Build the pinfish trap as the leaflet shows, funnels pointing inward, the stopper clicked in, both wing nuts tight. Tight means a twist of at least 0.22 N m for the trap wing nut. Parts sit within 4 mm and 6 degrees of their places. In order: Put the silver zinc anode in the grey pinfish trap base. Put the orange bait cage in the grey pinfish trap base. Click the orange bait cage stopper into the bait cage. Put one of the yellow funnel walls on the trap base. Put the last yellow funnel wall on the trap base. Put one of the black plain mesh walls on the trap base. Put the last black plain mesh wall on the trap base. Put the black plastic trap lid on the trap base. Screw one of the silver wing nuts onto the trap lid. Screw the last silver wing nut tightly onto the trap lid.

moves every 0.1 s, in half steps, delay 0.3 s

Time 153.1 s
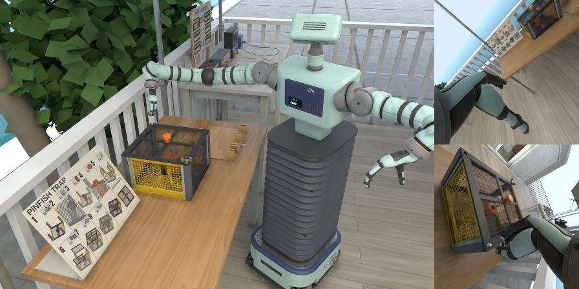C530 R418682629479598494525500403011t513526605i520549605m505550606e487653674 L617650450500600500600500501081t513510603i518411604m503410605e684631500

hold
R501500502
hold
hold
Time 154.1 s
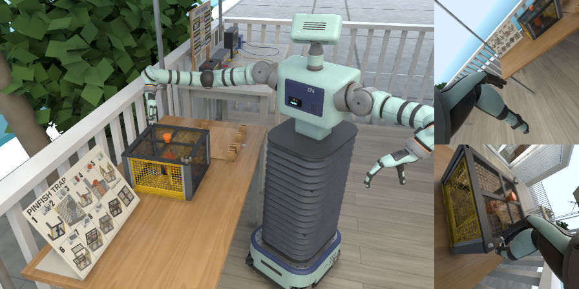C530 R418685629478597495525500403011t513526605i520549605m506550605e487655673 L617650450500600500600500501081t513510603i518411604m503410605e685631500

R505508504
R507518503
R506516501
R504512502497500500500
R504510502
R503508500500500500500
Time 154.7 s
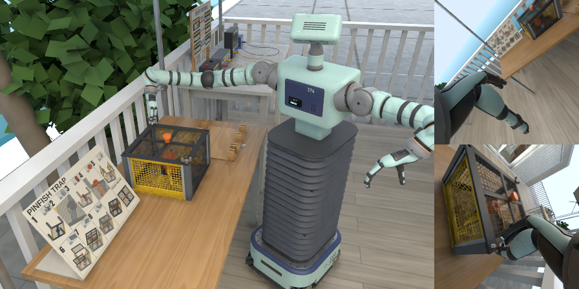C530 R419687629478597495525501403011t513526605i520549605m506550605e487656674 L617650450500600500600500501081t513510603i518411604m503410605e685631500

hold
Rt501508498i500498499
Ri500497499
Rt501509498
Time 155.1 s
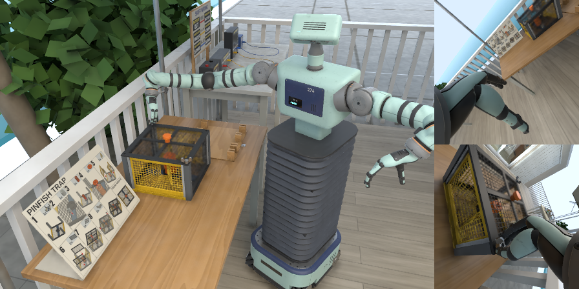C530 R419690629478597494525500403011t513525605i520548605m506549605e488658674 L617650451500600500600500501081t513510603i518411604m503410605e684631500

R502498499500504500500
R503498500500518500500
R503498500500538500500
R502500499500566500500
R500498497500588500500
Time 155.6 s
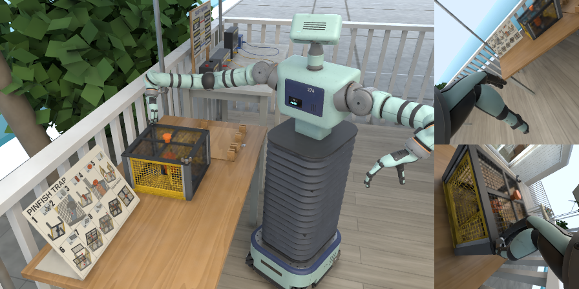C530 R419690629478597496520500402011t513525605i520548605m506549605e489658676 L617650450500600500600500501081t513510603i518411604m503410605e684631500

R499498496500598500500e524484544
R499500496498598501500
R498498497497582502500
R499496498498560501500e496490498
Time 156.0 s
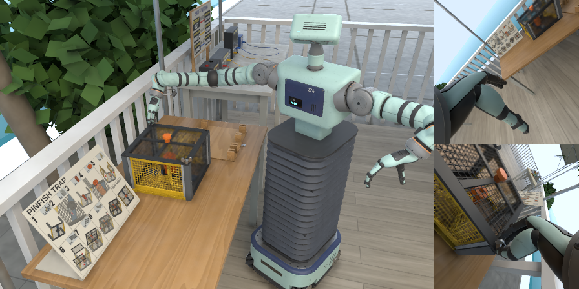C530 R419690629480598510460501408011t511525605i520547605m506550605e494657686 L617650451500600500600500501081t513510603i518411604m503410605e685631500

R500494500498532501500t504509498i499499500m499495499
R500492500
R501490502500502500500
hold
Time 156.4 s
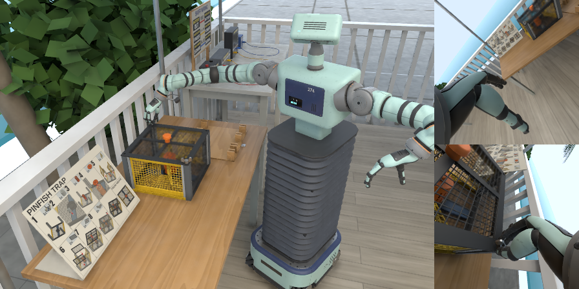C530 R418690628486598517424500435011t511525605i520547605m506550605e494653687 L617650450500600500600500501081t513510603i518411604m503410605e684631499

R502494499
hold
hold
R500494500t502507498m500496498
R499494498t501502500i500499500m500499500
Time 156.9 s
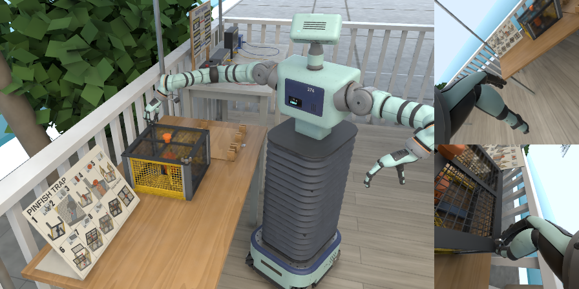C530 R418689629486598517423500436011t513525605i520548605m505550606e494653687 L617650451500600500600500501081t513510603i518411604m503410605e685631500

R499492498t500499500i500501500m500501500
R496492498i500502500m500502500
R496494498t500500499i500503500m500503500
R498496497t500500499i500503500m500503500
R502496486497500500500t500498499i500507500m500507500
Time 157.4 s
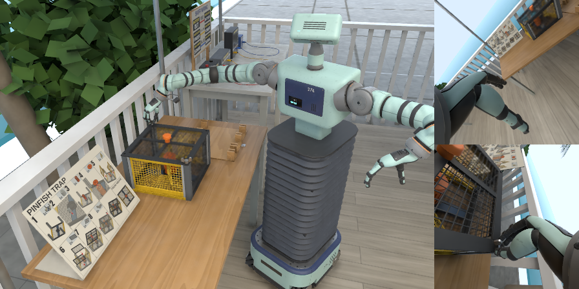C530 R418689628486598517423500436014t513522605i520548605m505550606e494653686 L617650451500600500600500501081t513510603i518411604m503410605e685631500

R504498475496498498500t500493499i500512500m500511500
R499500471495496496500t500487499i500516500m500514499
R489498471495496496500t501488499
R481496477495498496500t502493499i500506500
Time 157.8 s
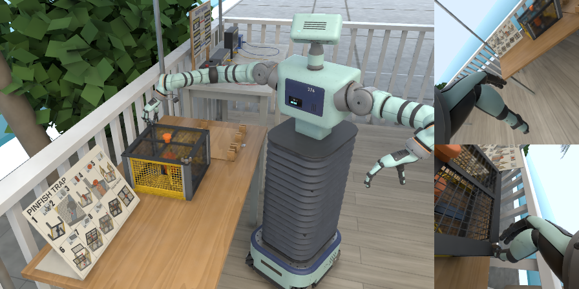C530 R418689625487598516424500436028t512516605i520556605m505558606e493654685 L617650451500600500600500501081t513510603i518411604m503410605e685631500

R474496487495498496500t503499500m500502500
R471498501495496496500t502502500
R471498511495496496500t501505500
R477498523495498496500t498506500
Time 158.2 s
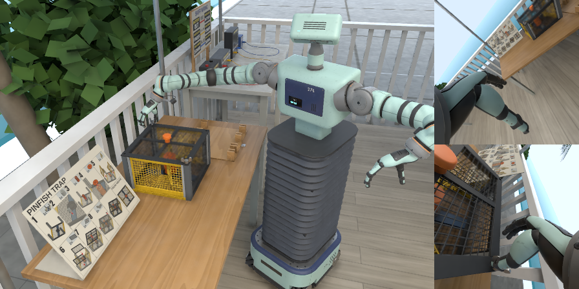C530 R414689620490599512425500434052t512502604i520567605m505567605e489655678 L617650450500600500600500501081t513510603i518411604m503410605e684631500

R484498533495498496500t495507500
R495500538495496496500t493506500
R508500539496496498500
R518502533496496498500t489500500
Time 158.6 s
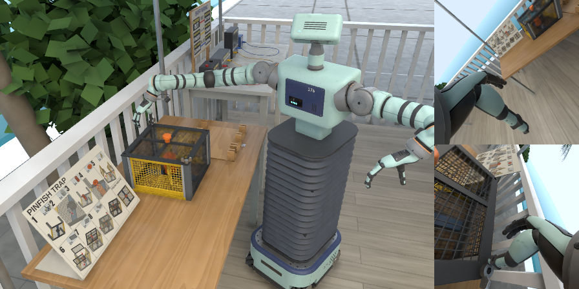C530 R409688622493599508426500432049t519506604i520567605m505568605e488655676 L617650450500600500600500501081t513510603i518411604m503410605e685631500

R528502527497496495500t490495500
R534502513497496495500t492492501
R533500499497496495500t497492501
R527496483494496495500t500493501
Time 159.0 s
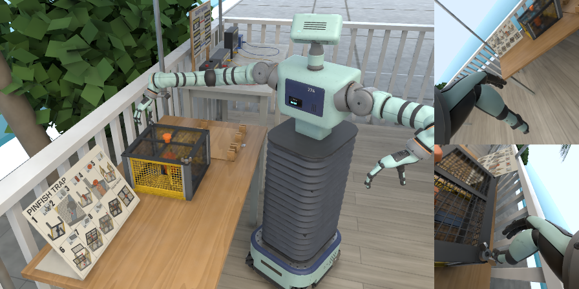C530 R411688628495600504428500431038t512517604i520567605m505568605e491655682 L617650450500600500600500501081t513510603i518411604m503410605e685631500

R520496473494498495500t503495500
R509496467498498497500t505497500
R497498468499496498500t506499500
R486498473t507501500
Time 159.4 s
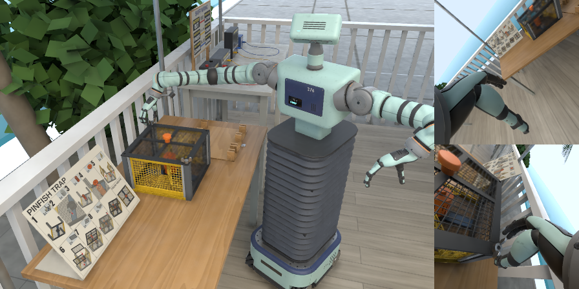C530 R418689625500600500430500429048t506508604i520567605m505568605e493655684 L617650451500600500600500501081t513510603i518411604m503410605e685631500

R477496482500498500500t507503501
R471496493500496500500t506506501
R469498505t504508501
R474498516500498503500t501510500
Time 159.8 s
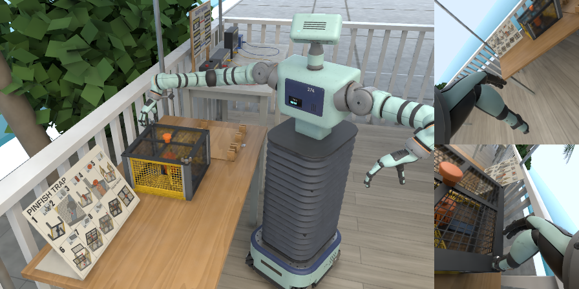C530 R416689620501600500431500427052t510503604i520567605m505568605e489656678 L617650451500600500600500501081t513510603i518411604m503410605e685631500

R480498527500498503500t497510500
R490498534501496502500t495508499
R502498538
R514500537500496500500t492502500
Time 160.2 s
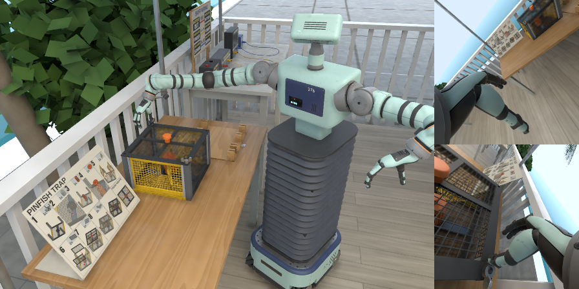C530 R410689621500600500433500426048t519507605i520567605m505568605e487656674 L617650450500600500600500501081t513510603i518411604m503410605e685631500

R523500530500496500500t490498500
R530502518500496500500t489491501
R535502508500496500500t490484501
R531504495500496500500t492482501
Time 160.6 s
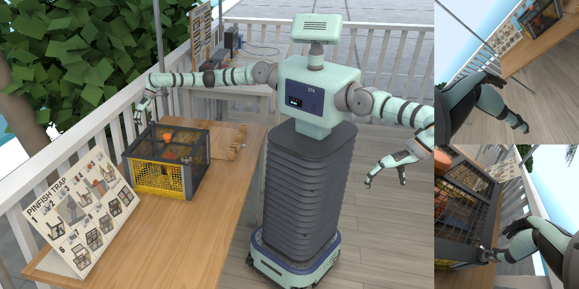C530 R411688626500600499435500424033t518522603i520567605m505568605e490655679 L617650450500600500600500501081t513510603i518411604m503410605e685631500

R524504486502496499500t495479501
R514502478t499476501
R506502474499496498500t503475501
R496502473t509477501
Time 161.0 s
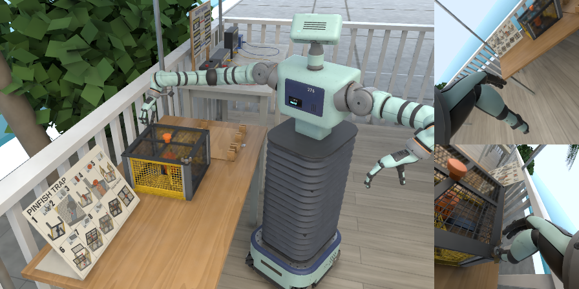C530 R417689626500600500437499423032t506523602i520567605m505568605e492655683 L617650450500600500600500501081t513510603i518411604m503410605e685631500

R485502479500498500500t514481501
R478502489500498500500t518486501
R474502498t518493501
R476500512498500501500t518499501
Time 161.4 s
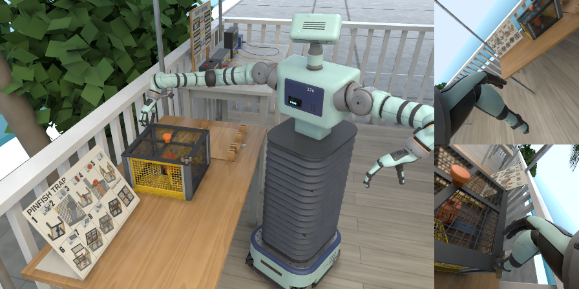C530 R416689620500600500439500421050t498505602i520567605m505568605e489656677 L617650451500600500600500501081t513510603i518411604m503410605e685631500

R480500524498498501500t515505501
R489502530t510508501
R499504533501498502500t504510501
R510506535t502509500
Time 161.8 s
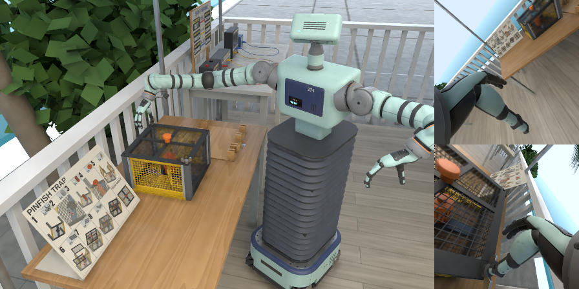C530 R411689621501600500441500419060t515495603i520567605m505568605e486656672 L617650450500600500600500501081t513510603i518411604m503410605e685631500

R520506532498498501500t499506500
R528508522498496501500t496501501
R534508510500496500500t495495501
R533508499500496500500t494490501
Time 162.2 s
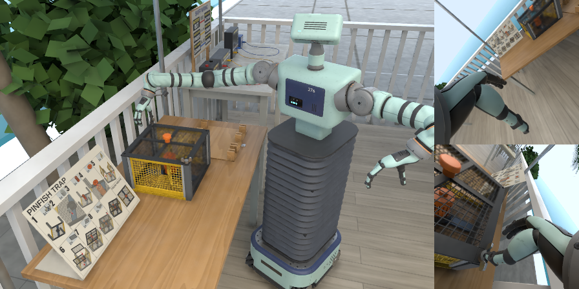C530 R411688626500600500442500419043t525512604i520567605m505568605e489655677 L617650450500600500600500501081t513510603i518411604m503410605e685631500

R529508489500496500500t494484501
R522508480t497481501
R513508474500498500500t502479501
R497506475498496501500t504481501
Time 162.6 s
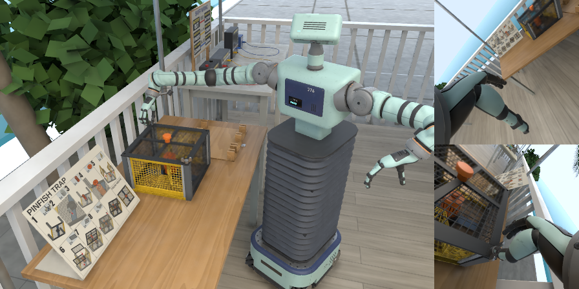C530 R417688626500600500445500417033t512522603i520567605m505568605e491655681 L617650450500600500600500501081t513510603i518411604m503410605e685631500

R483500475t502498501
R474500484500498500500t501507500
R469498495500498500500t500509500
R472496509500496500500
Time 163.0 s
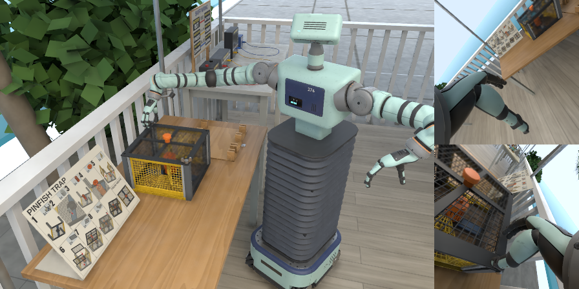C530 R418690620500600500446500416053t512502604i520567605m505568605e489657677 L617650451500600500600500501081t513510603i518411604m503410605e685631500

R478496520t499503500
R485496528498498501500
R492498535498496501500t496502500
R505500538
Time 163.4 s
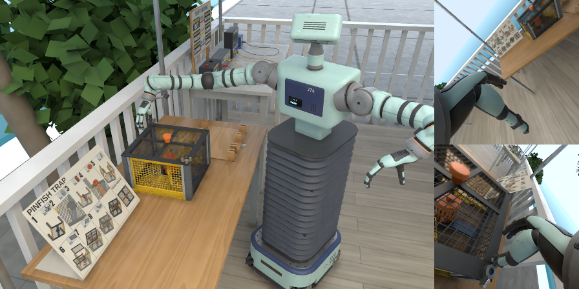C530 R412690620501600500448500414046t515510605i520567605m505568605e486656671 L617650450500600500600500501081t513510603i518411604m503410605e685631500

R517502535501498502500t495498500
R529500524501496502500t497496500
R535498512500496500500t498495500
R535496498t500495500
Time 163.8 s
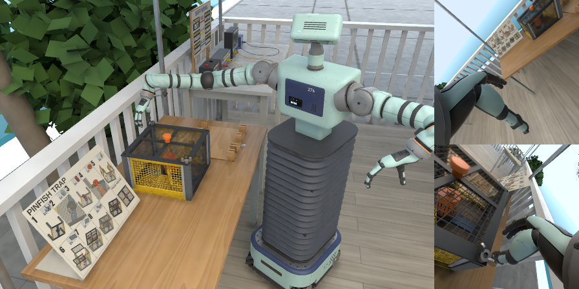C530 R411690626500600499450500413040t513515604i520567605m505568605e488656675 L617650450500600500600500501081t513510603i518411604m503410605e685631500

R531498488499498498500t502495500
R519498489t503496500
R509496496500498500500t504497500
Rt505499500
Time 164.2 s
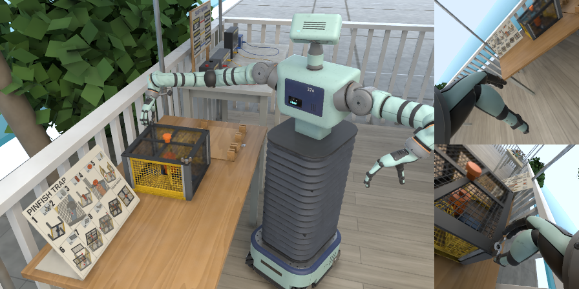C530 R417690627500600500452500412044t509512604i520567605m505568605e491656681 L617650451500600500600500501081t513510603i518411604m503410605e685631500

Rt505500500
Rt505501500
Rt505502500
Rt502501500i500496500m500496500
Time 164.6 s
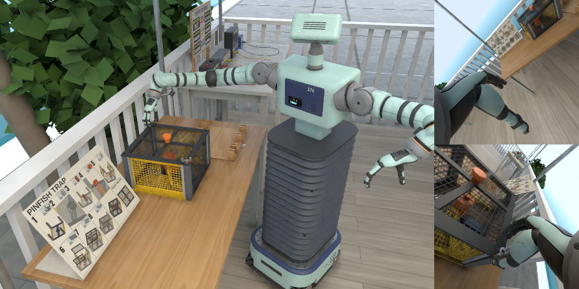C530 R419690626500600500453500412047t510508604i520567605m505568605e491656681 L617650450500600500600500501081t513510603i518411604m503410605e685631500

R501498504i500490500m500491500
R501498509t500501500i500489500m500488500
R502496510t500510500i500498500m500498500
R501496512t501524497i499494498m500495498
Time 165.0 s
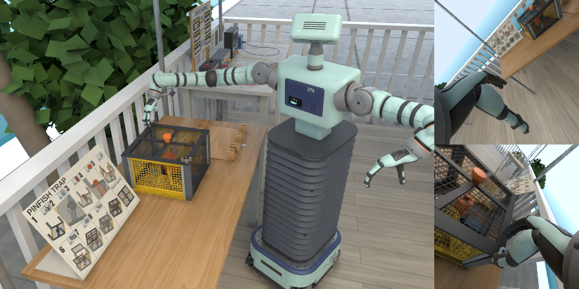C530 R419690626500600500453500412045t513508604i520565605m505566605e491656681 L617650451500600500600500501081t513510603i518411604m503410605e685631500

R500496510t500501500i500501500m500501500
R501498509500504500500t500499500i500499500m500499500
R502498503500516500500t501511498i500494499m500495499e505504507
R501496502500532500500t502528491i499486496m500487495
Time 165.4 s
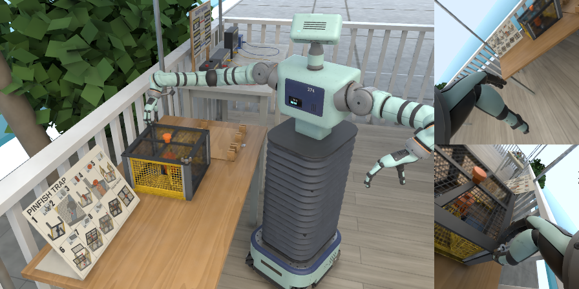C530 R419690628500600500453500412023t513521604i519556605m505557604e492656682 L617650450500600500600500501081t513510603i518411604m503410605e685631500

R500496500500548500500t500498501i500501501m500501501
R502496499500564500500t500500501i500502501m500500501
R500498497500582500500t501512496i499497499m499495498e503474515
R499498498500594500500t503522492i499491497m499490496
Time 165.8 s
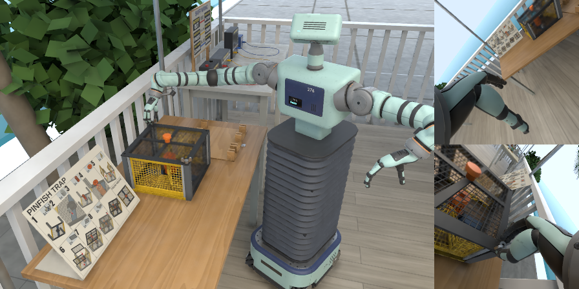C530 R419690629500600500434500425012t513527603i519550604m506553603e494655686 L617650451500600500600500501081t513510603i518411604m503410605e685631500

R499498498500598500500t503513495i500495498m500494497
R496496498500596500500t502509498i500498500m500495499
R496496498500584500500t500504500i500501501m500497500
R497496500501570502500t500501500i500502501m500498500
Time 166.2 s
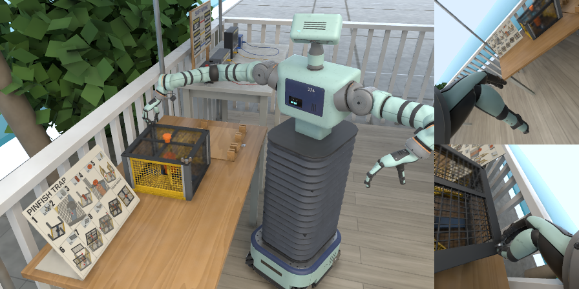C530 R419690628501600500404501473009t513529603i519548603m505552604e493649686 L617650451500600500600500501081t513510603i518411604m503410605e684631500

R497496500501556502500t501500500i500503501m500499500
R498498501500546500500t502499500
R500498500499538498500i501502501m501500500
R500498500502534499500t503500500m500501500
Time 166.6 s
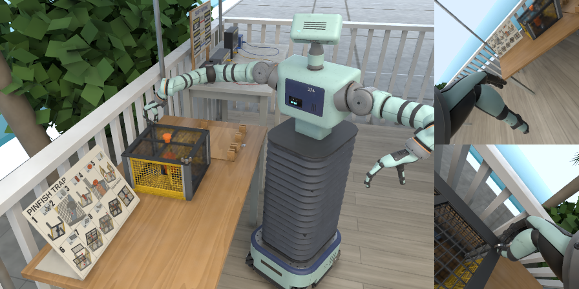C530 R418690628500600500405500532012t512526604i519549604m505552604e488650678 L617650450500600500600500501081t513510603i518411604m503410605e684631499

R500498500502532499500t503499500i500502500
R500498500500530500500i500501500
R500498500499528498500t502499500
R501498502500522497500
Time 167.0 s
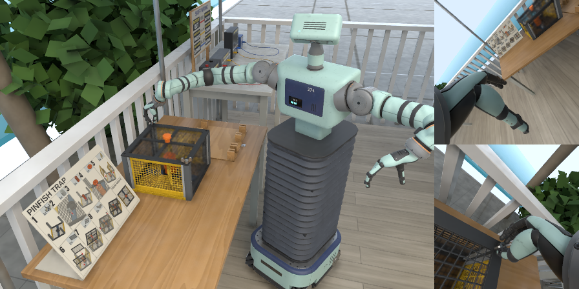C530 R417690628500600500418500558015t511525604i520552605m505553605e485652671 L617650451500600500600500501081t513510603i518411604m503410605e685631500

R503498500502512499500
R502498499
Rt502502500
Rt502503500i500499500m500498500
